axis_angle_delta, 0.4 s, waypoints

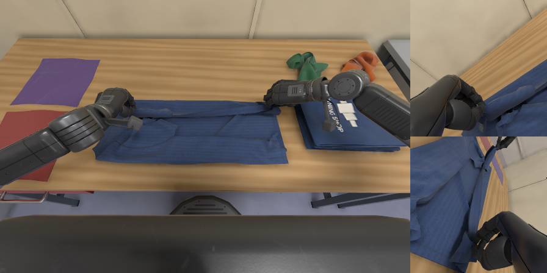R 464 -245 877, 41 0 -91, 12 99 6, 0, tips 16 43 122, 20 59 125, 4 57 124, -12 54 122, -27 56 110. L 405 235 922, 31 0 -95, -95 0 -31, 0, tips 16 -49 120, 21 -57 126, 4 -49 123, -12 -48 122, -28 -51 109. Base. Head 0 60. Camera 73 0 1374, 47 0 -88, 0 -100 0

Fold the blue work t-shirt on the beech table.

right position: -1.5 0.0 -1.6; rotation: 0.00 -0.75 0.66 0.7; thumb: 0.2 1.2 -0.5; index: 0.0 -1.1 -0.4; middle: 0.0 -0.4 -0.2; ring: 0.0 0.2 0.0; little: 0.0 0.0 0.0
left position: -3.0 0.0 -3.5; rotation: -0.06 1.00 -0.05 1.7; thumb: 0.4 -2.8 -1.8; index: -0.1 2.6 -1.2; middle: 0.1 0.5 -0.3; ring: 0.0 -0.1 0.0; little: 0.0 -0.1 0.0
base: 0.0 0.0 0.0
